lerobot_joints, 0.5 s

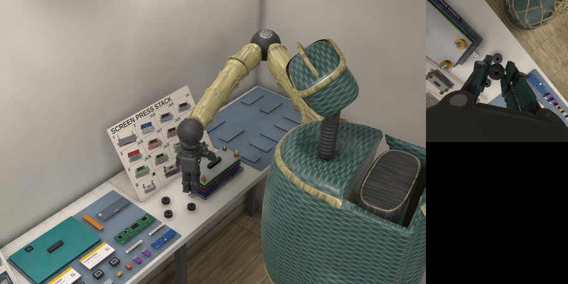R joints 109 36 70 131 97 74 -109, 515 -36 112, 0 0 -100, -34 94 0, 29. Torso joints 645. Base. Camera -268 1083 1306, 43 -68 -59, -85 -53 1
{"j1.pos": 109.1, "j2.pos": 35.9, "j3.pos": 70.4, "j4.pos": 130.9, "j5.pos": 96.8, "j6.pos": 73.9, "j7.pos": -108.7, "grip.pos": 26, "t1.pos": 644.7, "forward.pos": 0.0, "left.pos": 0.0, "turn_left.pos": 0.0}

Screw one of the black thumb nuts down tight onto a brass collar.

{"j1.pos": 111.2, "j2.pos": 45.0, "j3.pos": 70.7, "j4.pos": 131.8, "j5.pos": 99.0, "j6.pos": 77.5, "j7.pos": -147.2, "grip.pos": 16, "t1.pos": 644.6, "forward.pos": 0.0, "left.pos": 0.0, "turn_left.pos": 0.0}
